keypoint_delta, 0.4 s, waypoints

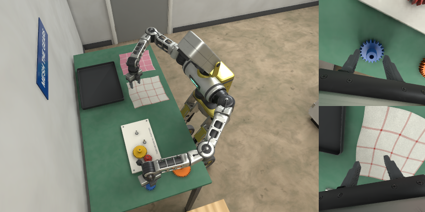R -176 1156 1056, 0 100 0, 71 0 71, 56. L -56 1219 380, 0 100 0, 89 0 46, 56. Base. Camera 1259, 0 80 60, 100 0 0

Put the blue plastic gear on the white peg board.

L500510500452499475549500525 B500500500
